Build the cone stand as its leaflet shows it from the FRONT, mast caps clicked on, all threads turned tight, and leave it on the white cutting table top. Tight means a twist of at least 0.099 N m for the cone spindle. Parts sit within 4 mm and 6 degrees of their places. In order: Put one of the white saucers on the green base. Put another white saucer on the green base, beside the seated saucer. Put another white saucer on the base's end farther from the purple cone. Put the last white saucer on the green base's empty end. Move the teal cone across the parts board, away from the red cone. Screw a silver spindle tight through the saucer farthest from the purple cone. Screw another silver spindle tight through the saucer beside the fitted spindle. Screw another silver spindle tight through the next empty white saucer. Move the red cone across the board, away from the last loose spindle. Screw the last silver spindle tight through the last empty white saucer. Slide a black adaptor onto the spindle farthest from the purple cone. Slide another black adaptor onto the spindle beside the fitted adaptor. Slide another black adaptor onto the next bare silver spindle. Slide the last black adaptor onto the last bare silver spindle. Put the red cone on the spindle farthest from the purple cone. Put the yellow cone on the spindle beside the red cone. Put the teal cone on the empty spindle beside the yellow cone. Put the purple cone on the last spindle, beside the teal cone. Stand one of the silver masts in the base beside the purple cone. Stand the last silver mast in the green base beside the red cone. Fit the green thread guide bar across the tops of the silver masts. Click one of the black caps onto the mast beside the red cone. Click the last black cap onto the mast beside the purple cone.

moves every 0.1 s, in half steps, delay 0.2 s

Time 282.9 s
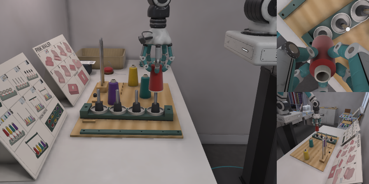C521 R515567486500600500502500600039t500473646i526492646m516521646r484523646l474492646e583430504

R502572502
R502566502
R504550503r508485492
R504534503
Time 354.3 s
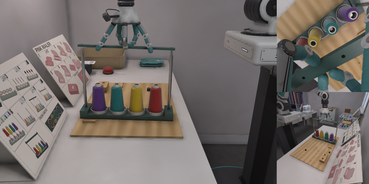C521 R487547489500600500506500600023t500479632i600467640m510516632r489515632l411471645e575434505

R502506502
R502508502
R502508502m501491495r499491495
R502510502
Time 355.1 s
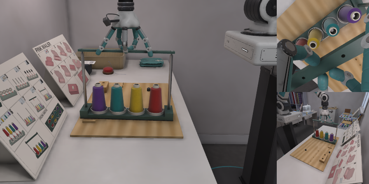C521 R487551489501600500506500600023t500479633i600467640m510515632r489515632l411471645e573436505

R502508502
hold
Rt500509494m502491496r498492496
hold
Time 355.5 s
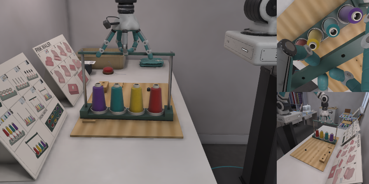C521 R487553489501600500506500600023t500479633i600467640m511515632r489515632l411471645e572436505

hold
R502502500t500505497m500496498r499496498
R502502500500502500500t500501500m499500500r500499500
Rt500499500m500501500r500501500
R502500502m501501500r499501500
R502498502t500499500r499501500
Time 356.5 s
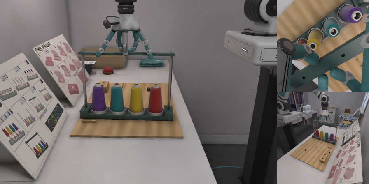C521 R487551489501600500506500600029t500475633i600467640m512517632r488517632l411471645e573435505

Rt500501500i509497492l485495491
R502498502i509497492r499501501l485495490
Ri507497494l488496491
Ri505498496l491497493
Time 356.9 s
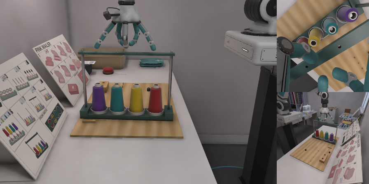C521 R487546489500600500506500600034t500475633i607465634m514520632r486520632l397467637e575434505

Rl494498495
hold
R504496503
Rl499499499
Rl498499498
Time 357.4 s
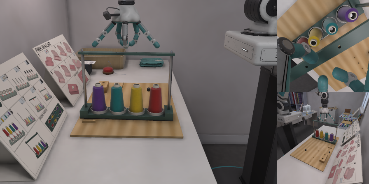C521 R487546489500600500506500600034t500475633i613463629m514520632r485520633l388464630e576434505

hold
Rl499500499
Rt500497502m502502503r498502502
Rt500484511m510513512r490513511
Rt500461516m524532517r477532516
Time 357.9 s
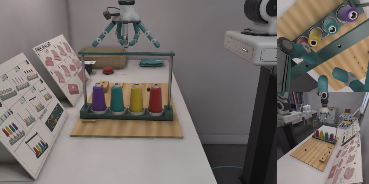C521 R487545489500600500506500600034t500475633i613463629m514520632r485520633l387463629e576434505

Rt500450511m533545511r468545511
Rt500455502m528539502r472539502
Rt500472497
Rt500487498
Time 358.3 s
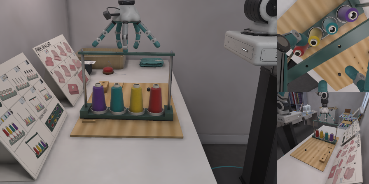C521 R487545489500600500506500600140t500423649i613463629m546563649r454563649l387463629e576434505

hold
hold
R505490509t500509500m498498500r502497500
R509482520t500512500m496495500r504494500
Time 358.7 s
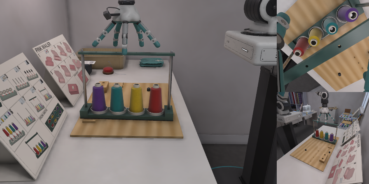C521 R487545489500600500506500600158t500410647i613463629m552572647r448572646l387463629e576434505

R511478530t500511500m495492500r506492500
R514480539t500508500m494492500r506492500
R517484545t500506500m494492500r506491500
R520488550t500505500m494492500r506491500
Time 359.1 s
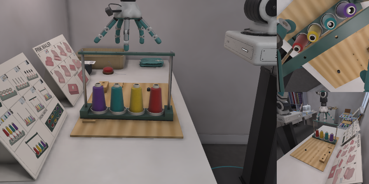C521 R489542495500600500505500600140t500424647i613463629m546564647r454564647l387463629e579432507

R520488552t500504500m494492500r506491500
R518492554t500505500m494492500r507491500
R518494552t500506500m494491500r507491500
R518498550t500507500m494491500r507491500
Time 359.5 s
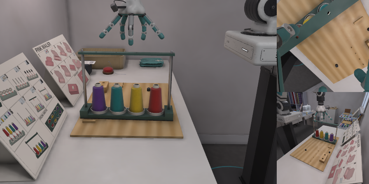C521 R493540505500600499506501600119t500430647i613463629m539554647r462553647l387463629e583429511

R517502543t500508500m494491500r507491500
R514508537t500508500m494491500r507491500
R513520533t500508500m493491500r507490500
R511530530t500508500m493491500r507490500
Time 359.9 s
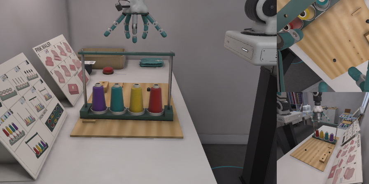C521 R497541515500600499505501600092t500441647i613463629m531542647r471541647l387463629e586428514

R513536533t500508500m493491500r507490500
R515540533t500509500m493490500r507491500
R513540534t500510500m493490500r507491500
R513540534t500511499m493490499r507491499
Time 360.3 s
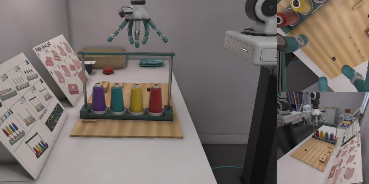C521 R499548521500600499506501600069t500450647i613463629m524533647r478530647l387463629e583429516

R515540535t500511499m493491499r507490499
R515540535t500511500m496495500r503495500
R515540535t500511500m497496500r502496500
R513538534t500511500m497496500r501498500
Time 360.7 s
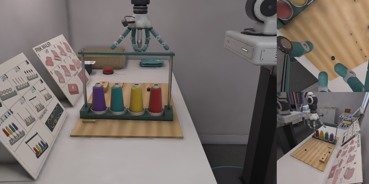C521 R501557528500600499506501600043t500464647i613463629m516522647r486520646l387463629e580431519

R513538534t500506500m499499500r500499500
R513540533t500503498m497495498r503496498l502500501
R515540533502502500500t500501500m499499500r501499500l501500500
R515540533t500504500l499500500
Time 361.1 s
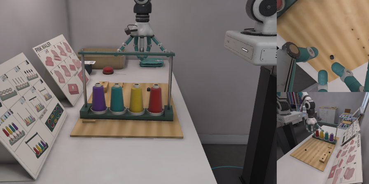C521 R503566536500600499506501600033t500474646i613463629m514519647r487518646l388464630e576434522

R513540534t500504499m498498499r501498499l500500501
R513540534t500500501m501500500r499501500l499500500
R513540534t500499500m501500500r500501500
R513540533t500504499i499500501m498497499r502498499l501500501
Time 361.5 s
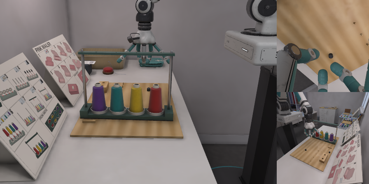C521 R506575543500600500506500600027t500477646i613463629m512517646r488517646l387463629e572437526

R515540533t500501500i500500499m500501500r500501501l500500499
R513540533t500502499i500501500m499499499r501499499l501500500
R513540533t500499501i501500499m501502501r499502501l499500499
R513540533r499501501
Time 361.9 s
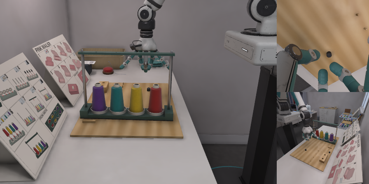C521 R509585550500600500506500600027t500478646i610464631m512517646r488517646l390464632e568441531

R511540530l498499498
R512542528i504499496l496499496
R512538528i503499497
R510536524
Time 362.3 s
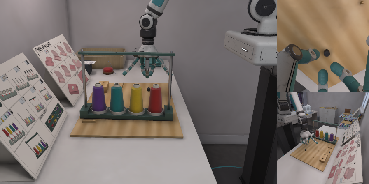C521 R511594556500600500506500600029t500478647i611464631m513518647r487518647l390464632e563446536

R509532520
R507528517
R506524513
R505522509
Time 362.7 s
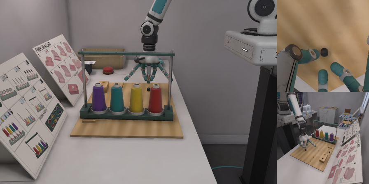C521 R512601561500600500506500600029t500477647i611464631m513518647r487518647l389464631e560451540

R503512505
hold
hold
hold
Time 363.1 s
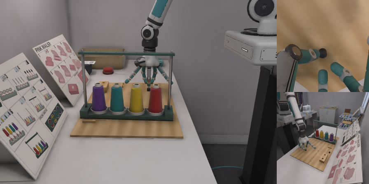C521 R513604562500600500506500600029t500477647i611464631m513518647r487518647l389464631e559453542

hold
R502500498
R500500498
R500498498
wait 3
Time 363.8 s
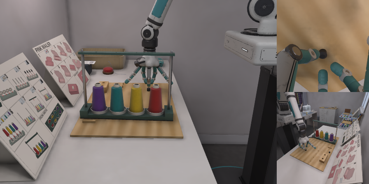C521 R513605562500600500506500600029t500477647i611464631m513518647r487518647l389464631e559453541

R502508500
R502516498
R502522498
R500524500
R502522500
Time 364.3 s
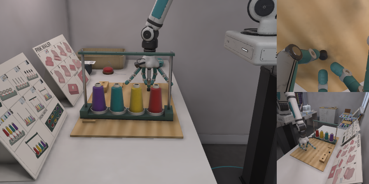C521 R513607562500600500506500600029t500477647i611464631m513518647r487518647l389464631e557455542

R502516500
R502510500
hold
hold
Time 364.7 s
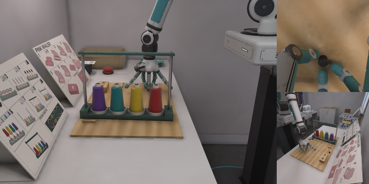C521 R513612562500600500506500600029t500477647i611464631m513518647r487518647l389464631e555458543

hold
Rt500503500i502499498m498497500r502497500l498499498
Rt500505500m497496500r503496500
Rt500505500m497496500r503495500
Rt500505500m497496500r503495500
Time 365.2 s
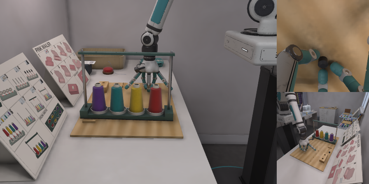C521 R513612562500600500506500600022t500481647i612464630m511515647r489516647l389464631e555458543

Rt500505500m497496500r503495500
Rt500505500m497495500r504495500
Rt500501499m499498499r502498499
Rt500509494i499500501m495492494r506492494l500500499
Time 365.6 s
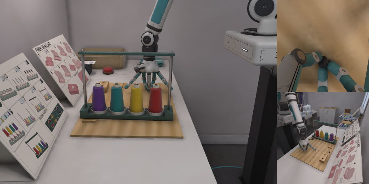C521 R513612562500600500506500600015t500485647i612463630m509513648r491512648l389464631e555458543

Rt500518488i496501504m490487489r510486489l503501502
Rt500523484i493502506m487484487r513483486l505502504
R503482494i493503506r512484487l505502504
R505456485i494502505l503501502
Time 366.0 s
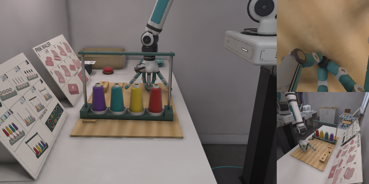C521 R513612562500600500506500600012t500486646i609464633m508511646r492511647l395466636e555459543

R509434469t500521486i494502505l501500501
R512422449i494502504m489484488
R515420436i496501503l499499499
R516420430
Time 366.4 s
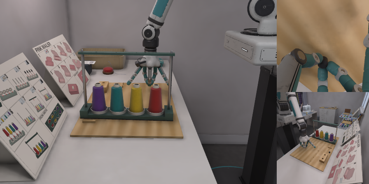C521 R514597554500600500506500600012t500486646i600468640m508511646r492511646l400468640e561448537

R518422430i497501502
R518424430i499500500l499500499
R518424428
R516424428i499500500
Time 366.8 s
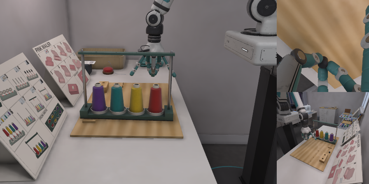C521 R517583540500600501506499600012t500486646i598468641m508511646r492511646l403468642e573436525

R516424428498502500500i496502502r512483487
R518424428i495502503
R516424428i495502503
R516424428i495501502
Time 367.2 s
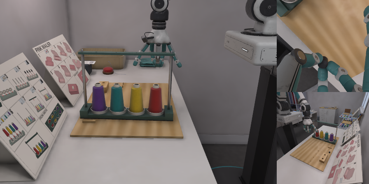C521 R521566524499600501507499600012t500486646i595469642m508511646r492511646l405469643e588427517

R516424428
R518424428
R518426428i499501501m488485488
R516428430
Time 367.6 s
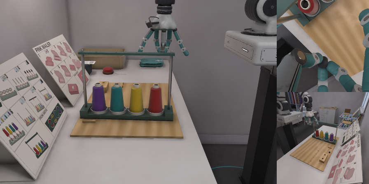C521 R525548506499600501507499600012t500486646i590470644m508511646r492511646l405469643e603423512

R516446430
R516470430
R514498439
R510518453
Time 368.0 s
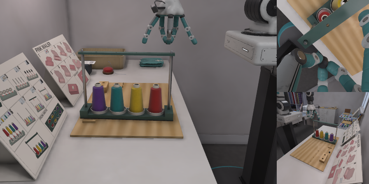C521 R528539492499600501507499600012t500486646i590471645m508511646r492511646l405469643e612422511

R507524473
R504512490
R502502500
R502498502498502500500
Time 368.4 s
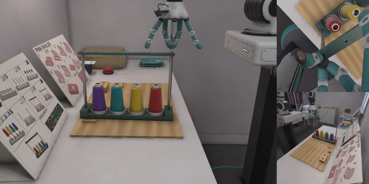C521 R529543485500600501507499600012t500486646i589471645m508511646r492511646l405469643e609422510

hold
hold
hold
hold
R501498504
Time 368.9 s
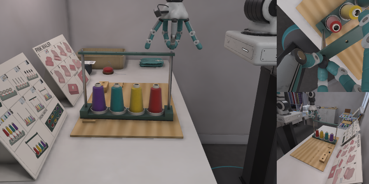C521 R529543485500600500508500600012t500486646i589471645m508511646r492511646l405469643e609422510

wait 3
R501500504
R501500506
R503502507
R503506505
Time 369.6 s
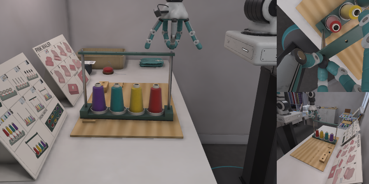C521 R529543486500600500508500600012t500486646i589471645m508511646r492511646l405469643e609422510

R502506502
R500506502
R502506502
R502508502
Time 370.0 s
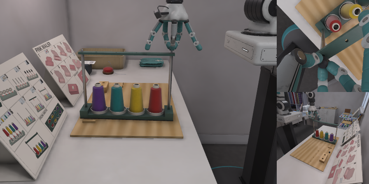C521 R529544486500600500508500600012t500486646i589471645m508511646r492511646l405469643e608422509

R502508502
R502506502
R502504502
hold
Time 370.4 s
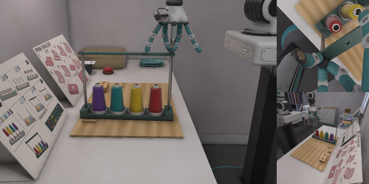C521 R529546486500600500508500600012t500486646i589471645m508511646r492511646l405469643e607422509

hold
R502504502
R502508502r512482486
R502512502
R504512503
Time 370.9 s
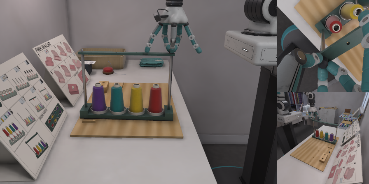C521 R529547486500600500508500600012t500486646i589471645m508511646r492511646l405469643e607422509

R504514503
hold
hold
R504514503
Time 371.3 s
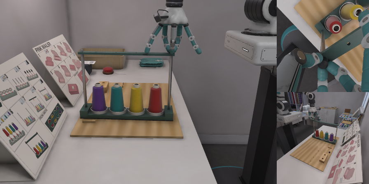C521 R529547486500600500508500600011t500486646i589471645m508511646r492510646l405469643e606422509

hold
Rm488484488r512484487
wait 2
R502500502t500511494m494492495r506492495l497499498
R501502504t500499500m500499500r500499500l499500500
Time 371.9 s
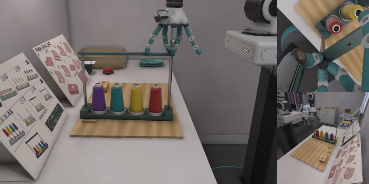C521 R529547486499600500508500600011t500486646i589471645m508511645r492510646l405469643e606422509

R501506504m500500499r500500499
R504504503500502500500r500500499
Rt500500499m500501500r500501500
R502502502500502500500t500500499i502499499m501501500r499502500
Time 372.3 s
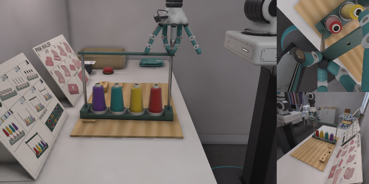C521 R529547486500600500509500600015t500483646i589471645m509512646r491511646l405469643e606422509

R502500502t500495500i506498497m503505501r496506501l496499497
R501494504t500493500i513496492m505507501r494508501l490497493
R497472508500496500500t500494501i513496492m505507501r494509501l487496490
R486452514500490500500t500498501i513496491m503504501r497504501l488496490
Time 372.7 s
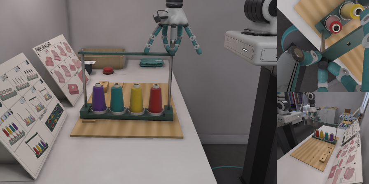C521 R529547486500600500509500600024t500479646i595469642m511516646r488515646l401468641e607422509

R468454525500484500500i511496491m500501500r500501500l492497493
R447472538500480500500t500501500i508497493m499499500r501499500l495498495
R427494551500474500500i505498495l497499497
R415508559500468500500i503499497r501499500
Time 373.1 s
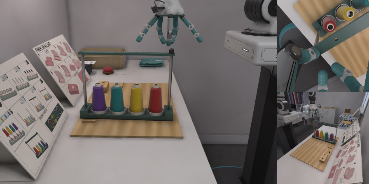C521 R522539491500600500498500600031t500477647i610464632m513519647r486519646l389464631e606422510

R411514562500466500500
R411514562502466500500
R413516563502466502500
R413516563500466502500
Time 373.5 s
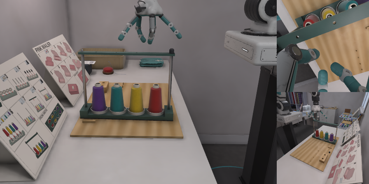C521 R501542505501600500471500596030t500477647i612464629m513518646r487518646l388464629e590427511

R413514563500468502500
R413516561502468502500
R424528554502470502500
R438542547500476502500
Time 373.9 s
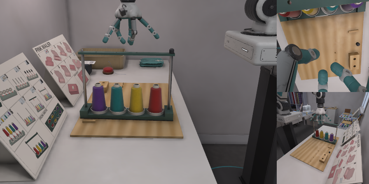C521 R483545516501600500451501587029t500477647i612464629m513518646r487518646l388464629e573435514

R447562538500480502500
R449580536502480502500
R450588534502480502500
R452590535500482502500
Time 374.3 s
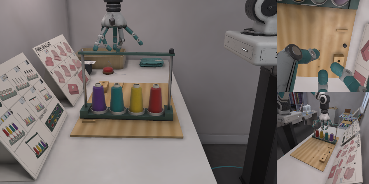C521 R469561526501600500435500576029t500477647i612464629m513518646r487518646l388464629e559446518

R452590535500482502500
R452590535500482502500
R452590535500482502500
R454590533502482502500
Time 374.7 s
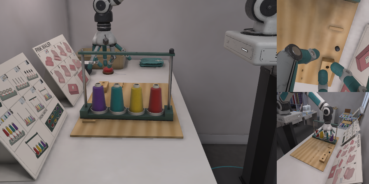C521 R459578533501600500426501568029t500477647i612464629m513518646r487518646l388464629e546463522

R457588529502482502500
R461582526500484502500
R470570521500490502500
R481556515500494502500
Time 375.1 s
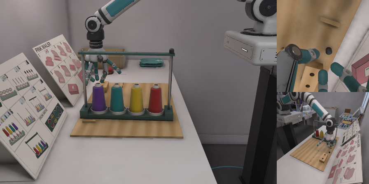C521 R450597539501600500418501557029t500477647i612464629m513518646r487518646l388464629e537484526

R491530507502496502500
hold
hold
hold
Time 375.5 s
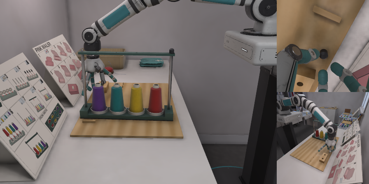C521 R447605541500600500416500555029t500477647i612464629m513518646r487518646l388464629e535493527

hold
hold
hold
R502498498
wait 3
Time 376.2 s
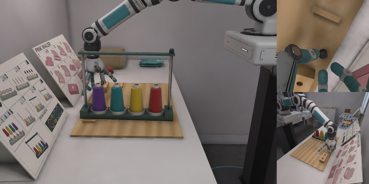C521 R447605541500600500416500555029t500477647i612464629m513518646r487518646l388464629e535493527

R502506500
R502514500
R502520500
R502522502
R502520500
